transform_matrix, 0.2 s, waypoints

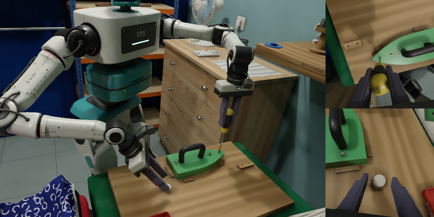R 441 -209 768, 47 40 -79, 65 -76 0, 51. L 525 65 913, 0 0 -100, -62 -79 0, 29. Base. Camera 762 -738 1395, -48 73 -49, 81 58 7
right matrix: 0.595 0.652 0.470 0.441 0.513 -0.758 0.402 -0.209 0.619 0.002 -0.786 0.768; gripper: 0.051
left matrix: 0.785 -0.619 0.000 0.525 -0.619 -0.785 -0.002 0.065 0.001 0.002 -1.000 0.913; gripper: 0.029
base: 0.000 0.000 0.000

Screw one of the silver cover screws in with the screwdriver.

right matrix: 0.595 0.652 0.470 0.441 0.513 -0.758 0.402 -0.209 0.618 0.002 -0.786 0.767
left matrix: 0.378 -0.926 -0.001 0.525 -0.926 -0.378 -0.002 0.065 0.001 0.002 -1.000 0.909; gripper: 0.000
